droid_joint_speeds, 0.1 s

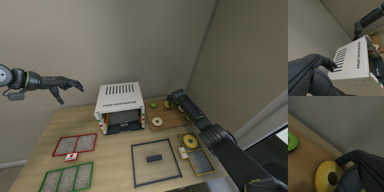R joints 50 18 -38 52 26 -55 22, 697 -223 24, 0 -1 -100, 100 -4 0, 81, tips 13 -11 103, 20 88 105, 5 89 106, -8 34 55, -18 33 50. L joints 93 83 -79 112 111 -56 -20, 482 297 322, 14 -15 -98, -68 70 -21, 77, tips 13 6 104, 20 -84 105, 5 -84 105, -8 -33 55, -18 -33 50. Torso joints 820. Base. Camera 138 -2 618, 74 -3 -67, -4 -100 0

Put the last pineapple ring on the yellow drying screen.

[0.00, 0.00, 0.00, 0.00, 0.00, 0.00, 0.00, 0.05, -0.009, 0.091, 0.016, -0.001, -0.053, 0.015, 0.000, -0.044, 0.001, 0.000, 0.000, 0.000, 0.000, 0.000, 0.000, 0.00, 0.00, 0.00, 0.00, 0.00, 0.00, 0.00, 0.05, 0.000, 0.000, 0.000, 0.000, 0.000, 0.000, 0.000, 0.000, 0.000, 0.000, 0.000, 0.000, 0.000, 0.000, 0.000, 0.000, 0.000, 0.000, 0.00]
